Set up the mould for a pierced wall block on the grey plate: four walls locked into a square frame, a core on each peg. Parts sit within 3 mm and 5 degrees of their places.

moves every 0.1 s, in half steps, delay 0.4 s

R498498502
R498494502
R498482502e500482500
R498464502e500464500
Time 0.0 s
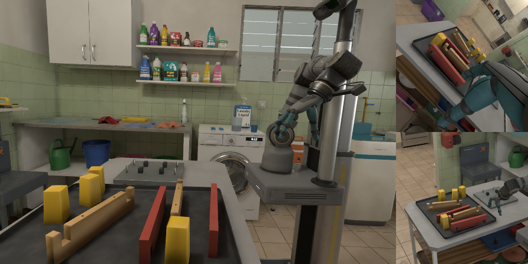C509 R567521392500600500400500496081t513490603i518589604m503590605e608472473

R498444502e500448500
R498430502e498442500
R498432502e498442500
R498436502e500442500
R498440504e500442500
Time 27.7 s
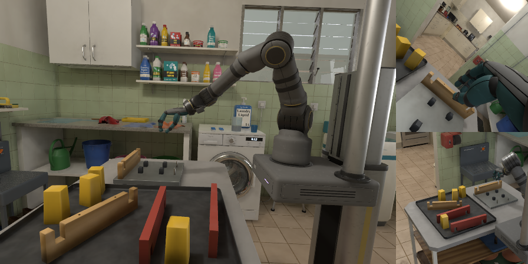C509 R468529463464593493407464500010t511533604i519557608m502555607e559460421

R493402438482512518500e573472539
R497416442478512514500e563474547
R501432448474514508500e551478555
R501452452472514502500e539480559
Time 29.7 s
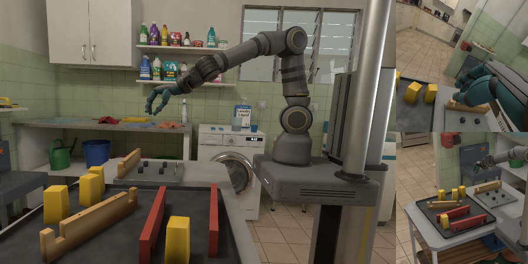C509 R465512423463591482414474544010t511533604i519557608m502555607e575449445

R508522490506504494500
R504514494504502496500
hold
hold
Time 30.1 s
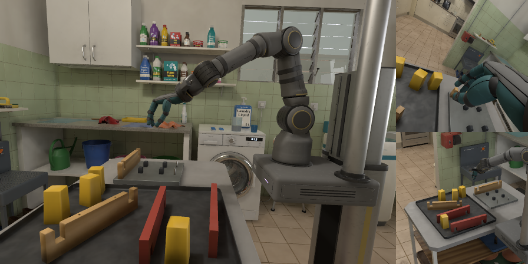C509 R467520419471595487414480547010t511533604i519557608m502555607e571450443

hold
R500500502
hold
hold
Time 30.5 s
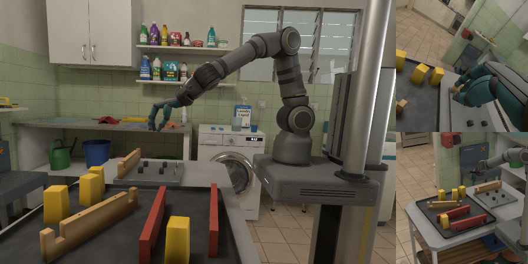C509 R468523417473596490414481547010t511533604i519557608m502555607e569450442

hold
hold
R500500504
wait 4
R490508484t501492501i498496498m501499498
R479520464t501486501i498502498m501504498
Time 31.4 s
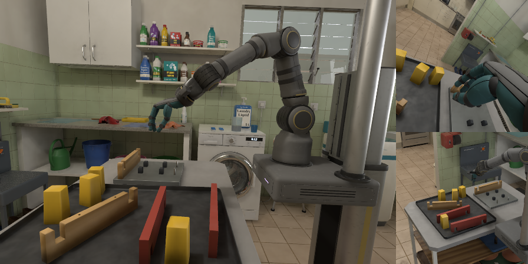C509 R469523417474596490414481547010t511533604i519557608m502555607e569450442

R465534441t501484500i499506498m501508498
R453544423
R443552405
R436560391
R432566381
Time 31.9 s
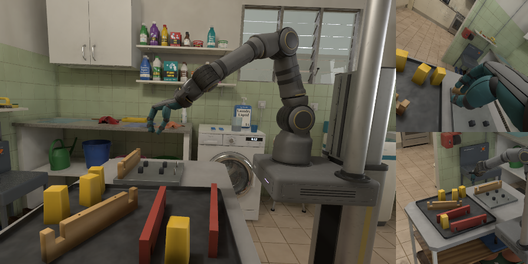C509 R467525415474596490414481547019t512525605i518556606m503556606e567451441

R430570377
R430570379
R434572385
R445574403
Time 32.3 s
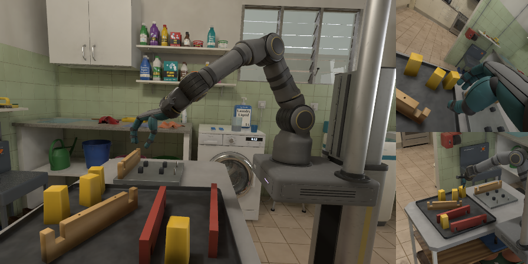C509 R460531402474596490414482547033t512517604i518562605m503562605e554457436

R455576423
R469572448
R482564468
R492544486
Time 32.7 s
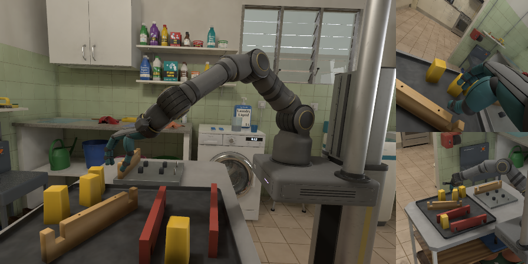C509 R448544381475596491414482548034t512516604i518562605m503563605e540473425

R496524496
R498508500
hold
hold
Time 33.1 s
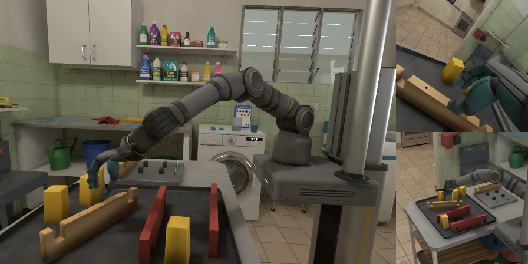C509 R443554373474596491414482548034t512516604i518562605m503563605e535488417

hold
R498516504
R496534504
R496550504
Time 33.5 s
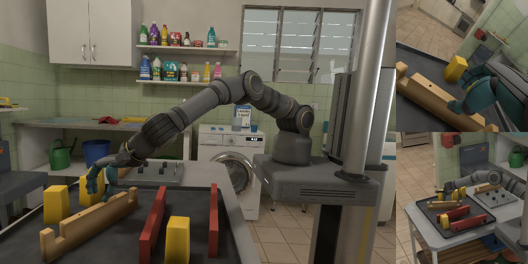C509 R443557372474596490414481547034t512516604i518562605m503563605e534490416

R498554504
R500550504
R500542504500500500500
hold
R500514502
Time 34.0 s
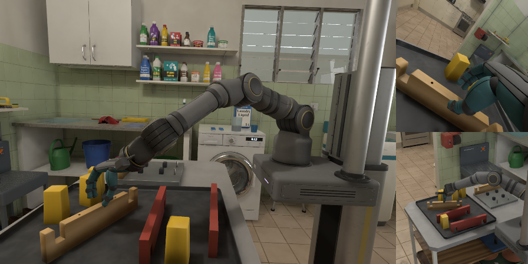C509 R442561373474596490414481547034t512516604i518562605m503563605e534492415

hold
hold
hold
Rt501506500i500496500m500496500
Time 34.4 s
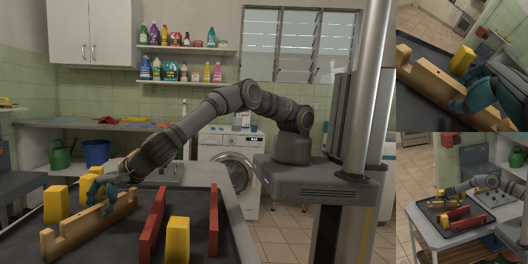C509 R442568373474596490414481547034t512516604i518562605m503563605e533496414

Rt500504501i501497501m500497501
Rt500504501i501497501m500497501
Rt500505501i501497501m500496501
Rt500506500i500497500
Rt501507500i500497500m500496501
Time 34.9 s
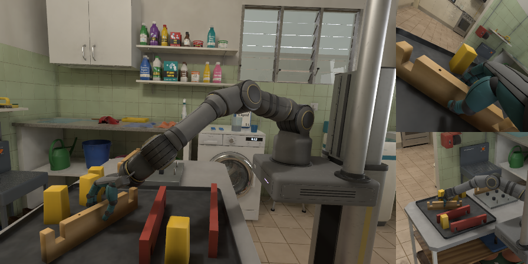C509 R442569373474596491414481547032t512517604i518562605m503562605e533497414

Rt501507499i500497500m500496500
Rt501508499i500497500m500496500
Rt500509498i500497500m500496500
Rt500510498i499497500
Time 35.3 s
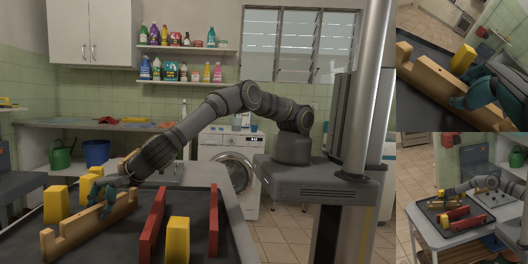C509 R442569373474596490414481547023t513522605i519558606m503558606e533497414

Rt499511497m499496500
Rt499512497
Rm500495499
hold
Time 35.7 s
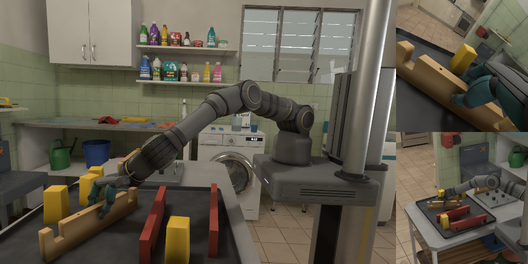C509 R442569373474596490414481547015t513527605i519556606m503555607e533497414

R500498502
R500488502
R500474502
R498458502
R500444502
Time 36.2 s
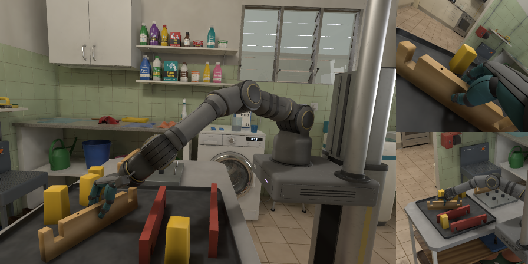C509 R442569373474596490414481547014t512530605i518557607m502556609e533497414

R500432502
R500424502
R500422502
R500430502
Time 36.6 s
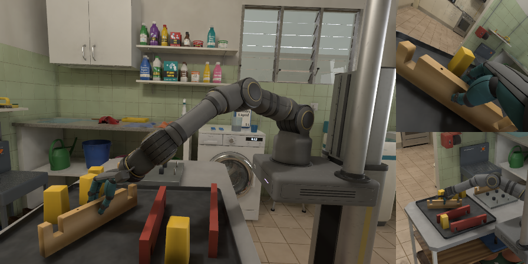C509 R442565373474596490414481547014t512530605i518557607m502556609e533495414

R502450502
hold
hold
R500494502
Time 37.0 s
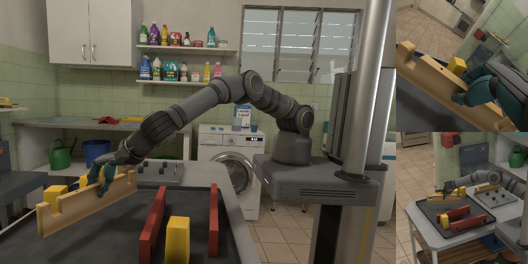C509 R442554373474596490414481547014t512530605i518557607m502556609e534490416

hold
hold
R500480508
R502462516
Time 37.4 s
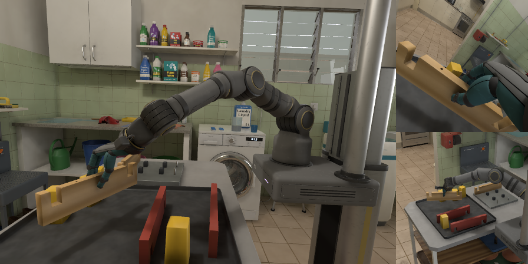C509 R442550373474596490414481547014t512530605i518557607m502556609e535487417

R505448540500498500500
R507448568500496500500
R510460602500492498500e519422574
R512472628498488496500
R514484648498484490500
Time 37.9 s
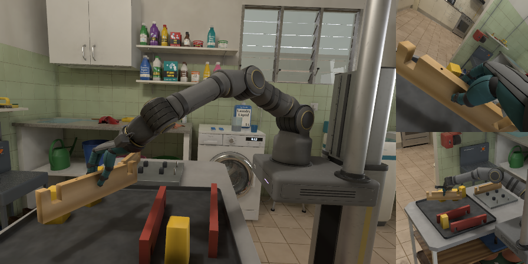C509 R442548373474596490414481547014t512530605i518557607m502556609e536486417

R516490660496480486500
R521496666496478484500
R527498666494476482500
R534498663494474484500
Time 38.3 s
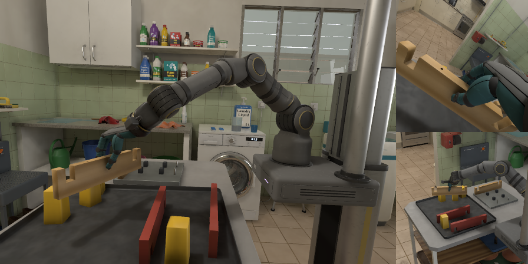C509 R443541386475596489412482544014t512530605i518557607m502556609e538475426

R542496661496474486500
R552496657498474490500
R562496653500474496500e564478609
R574498649500476502500e576480605
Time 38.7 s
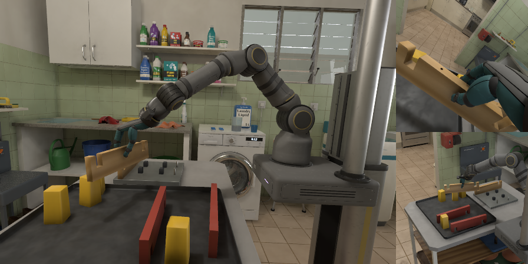C509 R446541410483597485407489535014t512530605i518557607m502556609e544465442

R582498645502478508500e588484605
R590498641502480514500
R592500637502482518500
R590508629500486520500
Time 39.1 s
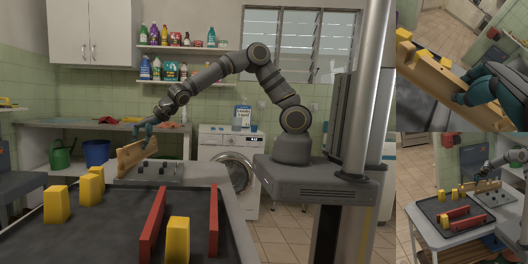C509 R453541431491598482403496523014t512530605i518557607m502556609e551460457

R584516617500488520500
R567532595500492518500
R551548571500494514500
R531558544500496508500
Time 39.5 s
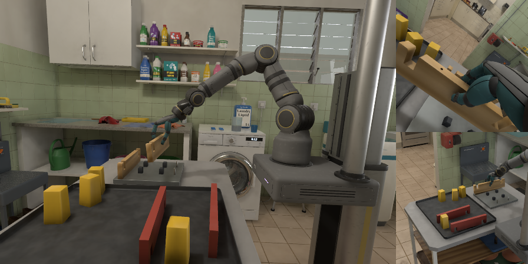C509 R467541456488598482401490510014t512530605i518557607m502556609e565458473

R516558522
R506542508
hold
hold
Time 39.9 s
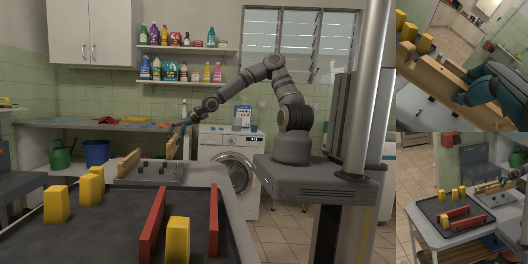C509 R477544471480596481402481506014t512530605i518557607m502556609e579463487

hold
hold
hold
hold
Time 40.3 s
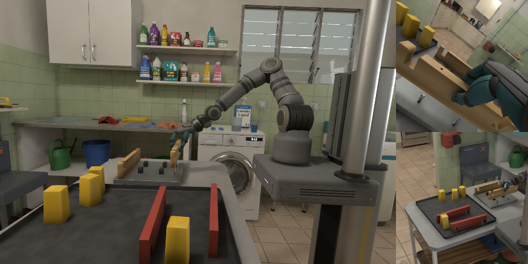C509 R480552475478596481402478504014t512530605i518557607m502556609e578466490

hold
R498500498
hold
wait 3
R500510500
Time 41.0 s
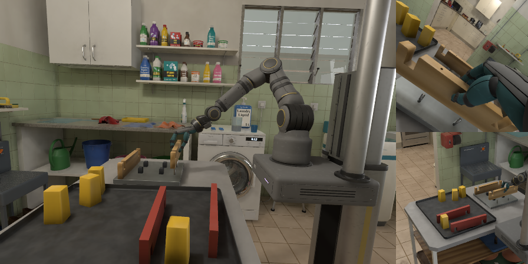C509 R480553475478596481402478504014t512530605i518557607m502556609e577466490

R502522500500500498500
R502528500
R500524500
R500520500
R500518500
R500520500
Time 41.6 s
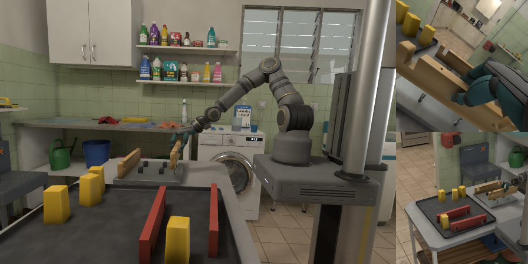C509 R480554475478596481402478504014t512530605i518557607m502556609e576466490

R500524500
R500528500
R500528500
R500526500
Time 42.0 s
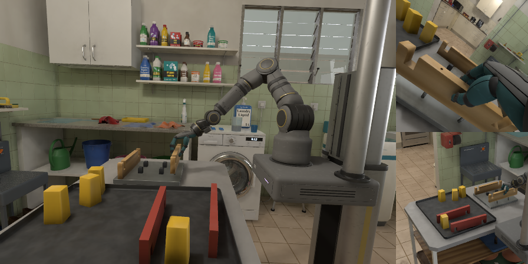C509 R480558475479596481402479504014t512530605i518557607m502556609e574466490

R498524500
hold
hold
R500502500
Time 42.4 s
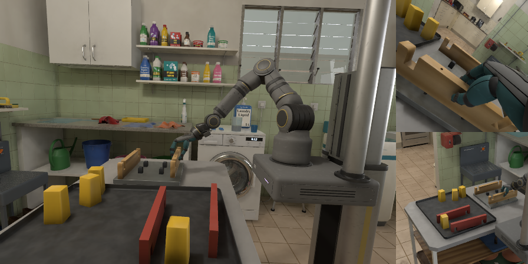C509 R480562475479596481402479504014t512530605i518557607m502556609e571467490

hold
hold
Rt499495499i500505500m500505500
Rt500496499
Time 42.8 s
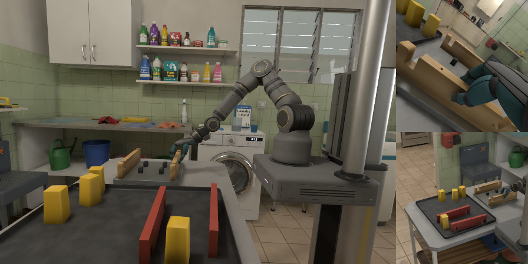C509 R480565475479596481402479504014t512530605i518557607m502556609e568468490

Ri499506500
Rt499494500i500505500m500504500
Rt498493500m501504499
Rt498495500i500503499
Ri500503499m501503499
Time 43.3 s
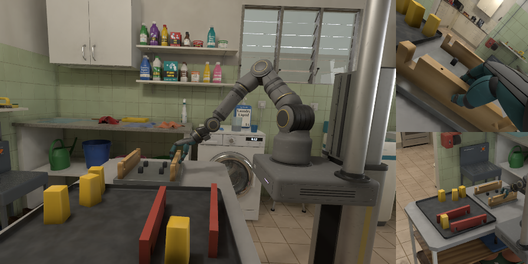C509 R480565475479596481402479504019t512528604i518560607m502559609e568468490

Ri500503499m500503499
Ri500503499m500503499
Rm500503499
Ri500500499m500502499
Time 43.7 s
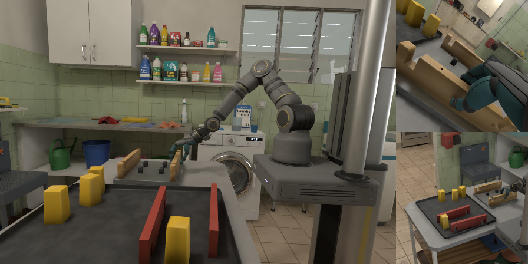C509 R480565475479596481402479504030t510522604i518565607m503564608e568468490

Rm500501499
Rm500500499
Rt500501500
R500496500
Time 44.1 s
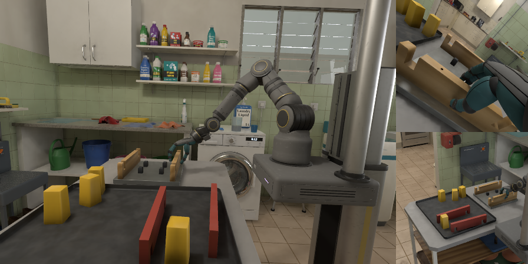C509 R480565475479596481402479504034t510521604i518568605m503568606e568468490

R500474500
R500444496
R500414482
R499398456502500496500
R499414410504500492500
R496442366506500484500
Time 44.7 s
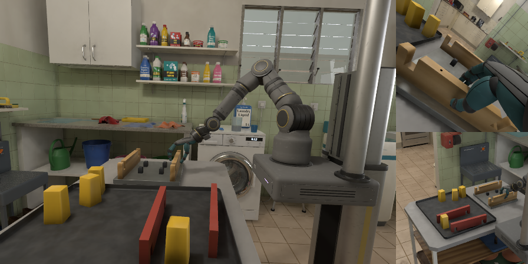C509 R480563475479596481402479504033t510522604i518567605m503568606e569468490

R498474336508500476500
R497488326508500472500
R505492326508500470500
R515492326510500470500e478484386
